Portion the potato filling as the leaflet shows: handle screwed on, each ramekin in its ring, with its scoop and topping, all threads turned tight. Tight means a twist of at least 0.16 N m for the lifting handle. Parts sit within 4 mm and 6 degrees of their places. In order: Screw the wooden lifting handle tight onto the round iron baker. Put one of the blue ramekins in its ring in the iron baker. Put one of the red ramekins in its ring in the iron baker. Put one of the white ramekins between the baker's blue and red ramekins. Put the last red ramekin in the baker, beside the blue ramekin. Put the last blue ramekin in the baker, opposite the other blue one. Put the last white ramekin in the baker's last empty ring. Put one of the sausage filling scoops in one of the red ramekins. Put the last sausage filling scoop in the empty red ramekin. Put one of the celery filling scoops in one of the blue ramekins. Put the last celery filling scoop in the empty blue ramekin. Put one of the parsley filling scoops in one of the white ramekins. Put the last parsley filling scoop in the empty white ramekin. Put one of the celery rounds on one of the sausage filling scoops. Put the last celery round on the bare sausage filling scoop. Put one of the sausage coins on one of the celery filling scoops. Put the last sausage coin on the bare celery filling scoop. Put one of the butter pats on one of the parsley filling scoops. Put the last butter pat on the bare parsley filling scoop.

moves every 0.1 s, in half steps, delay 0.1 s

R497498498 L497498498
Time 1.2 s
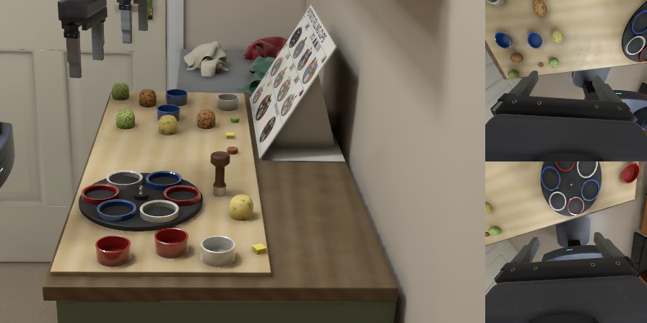C523 R433603599500600500482500402110e376530547 L446607676500600500482500402110e370530676

B502504506
B506515521
R500500503 B511529539
L501502508 B514540552
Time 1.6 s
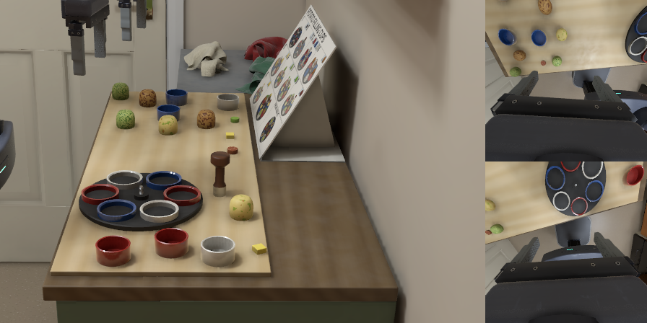C523 R434602605500600501486501401110e379530550 L445606682500600500486500401110e369530679

B515543556
B514539551
B511530539
B506516522
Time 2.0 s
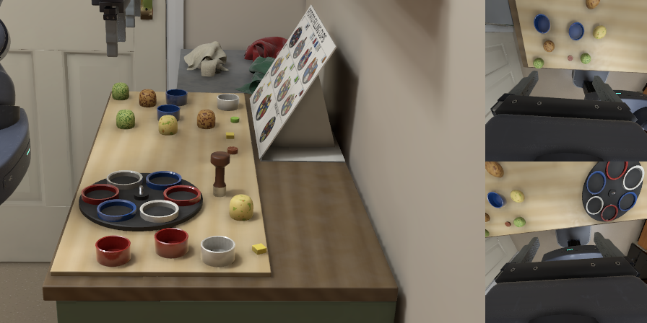C523 R441603638500600500502500400110e395531573 L440607716500600499501499400110e365530698

hold
hold
hold
hold
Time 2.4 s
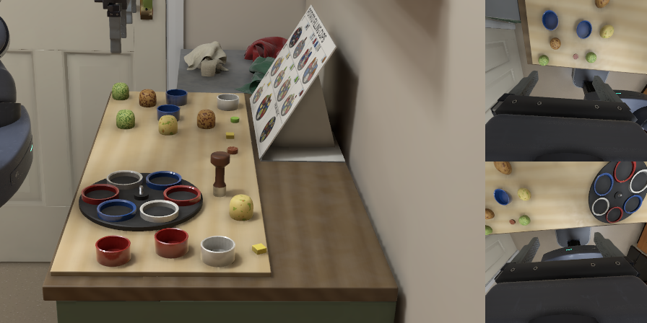C523 R441603641500600500504500400110e398530578 L438606719500600500504500400110e363529703

hold
hold
hold
R517510481500490500460 L512520507500500500462
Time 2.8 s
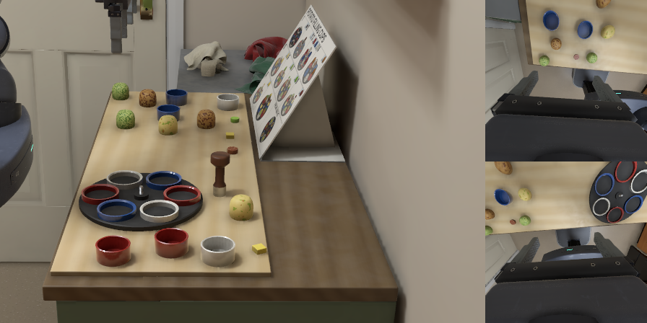C523 R442603642500600500504500400110e398531579 L438607720500600500504500400110e364530703

R540522465500480500460 L528546516
R560536451500472500460 L542570524
R571542441500468500500 L551580529
R577544433501466498500 L553588533501500498500
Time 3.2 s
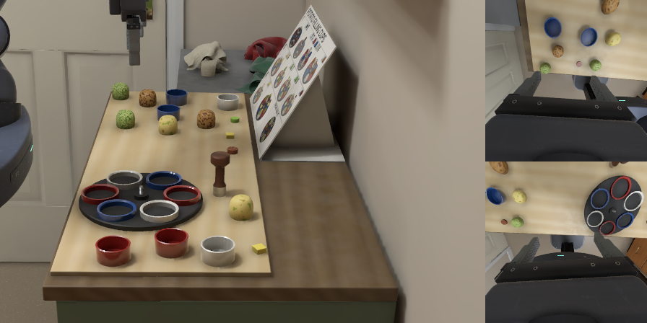C523 R451608635500600500520500402105e401532577 L445618724499600499504499400092e372531705

R577544433501466498463 L556588533
R575546434500466500500 L556588533
R574546436500466500500 L553586533
R574548436498466499500 L545576530
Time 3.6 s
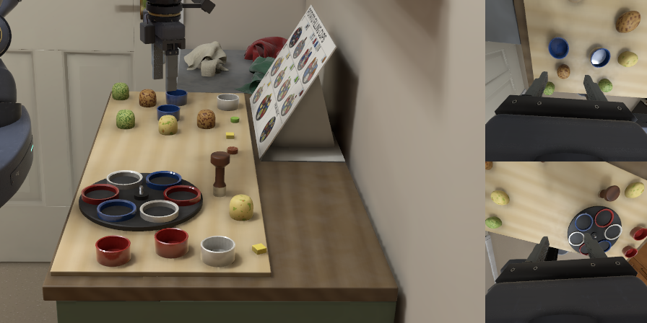C523 R468619621499600500544501410063e410536572 L457637731499600500504500400072e390538710

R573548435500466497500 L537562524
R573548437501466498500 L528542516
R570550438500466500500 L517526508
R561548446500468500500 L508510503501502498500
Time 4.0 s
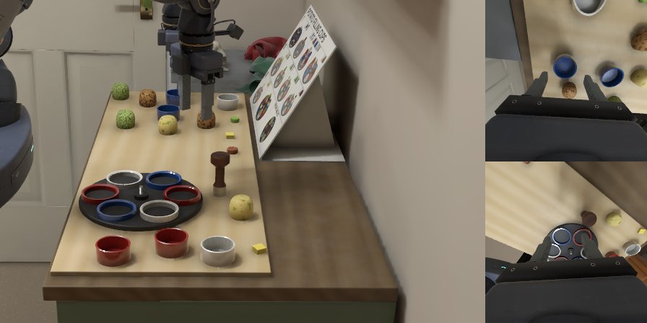C523 R484629608499600500565501424060e420544568 L465649736500600500504500400072e402547715

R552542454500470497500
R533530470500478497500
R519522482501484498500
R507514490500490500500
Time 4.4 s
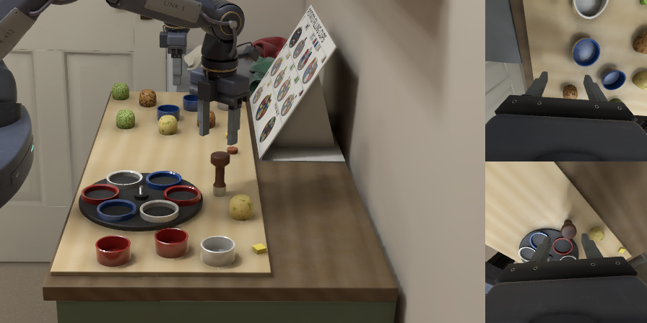C523 R494637600500600500578500438060e428552566 L465650736500600500503500400072e404548715

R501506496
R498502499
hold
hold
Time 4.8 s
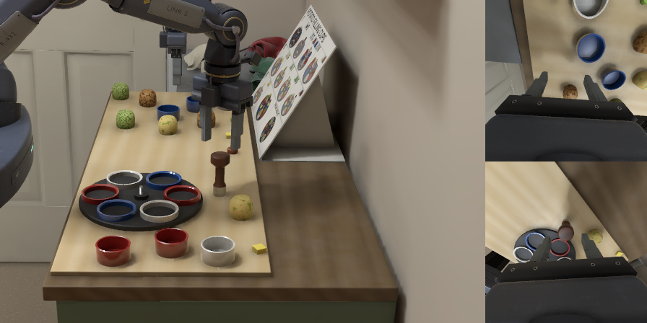C523 R495639599500600500580500440060e429553565 L465650736500600500503500400072e404548715

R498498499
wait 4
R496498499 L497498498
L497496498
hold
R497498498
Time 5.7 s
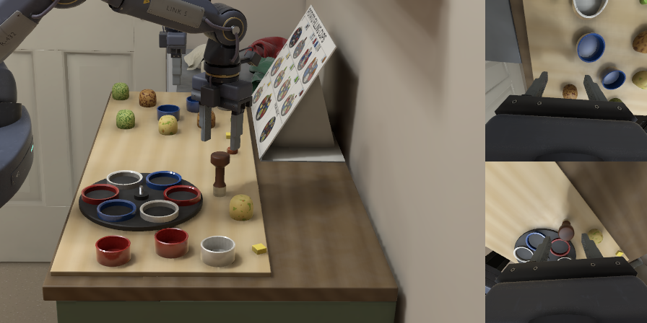C523 R495639599500600500580500440060e429553565 L465650736500600500503500400072e403547715

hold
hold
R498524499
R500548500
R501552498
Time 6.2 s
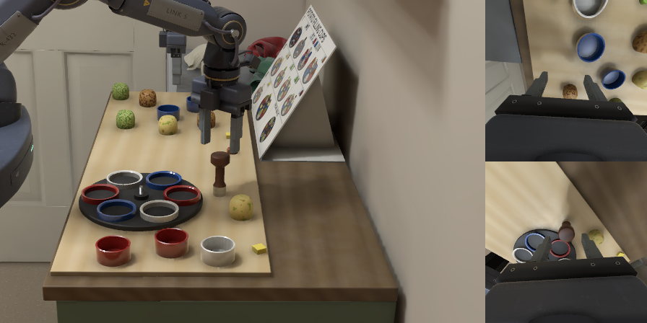C523 R495642599500600500580500440060e430553565 L465650736500600500503500400072e403547715

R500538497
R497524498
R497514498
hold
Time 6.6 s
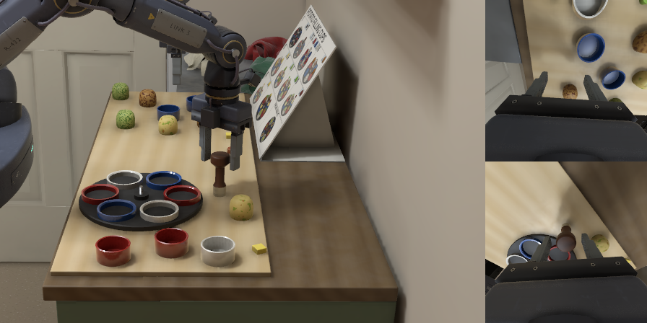C523 R495650599500600500580500440060e432557566 L465650736500600500503500400072e403547715

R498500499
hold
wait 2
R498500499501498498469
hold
